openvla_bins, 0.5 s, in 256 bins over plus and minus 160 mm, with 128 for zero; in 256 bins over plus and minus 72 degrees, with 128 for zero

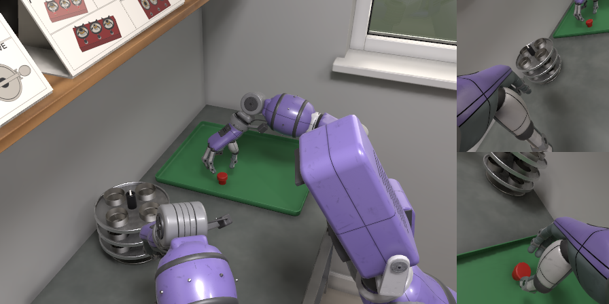R -19 45 1496, 0 82 57, -96 17 -24, 44, tips 15 17 124, 23 76 126, 6 76 125, -10 40 66. L -117 219 964, 0 82 57, 54 48 -69, 65, tips 15 8 124, 15 -100 126, 6 -44 74, -10 -40 66. Base. Camera 952, 0 -82 -57

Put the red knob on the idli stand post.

128 147 143 127 128 128 82 128 133 128 128 123 128 127 124 128 128 128 128 128 128 128 128 128 128 173 128 128 128 128 128 128 128 128 128 128 128 128 128 128 128
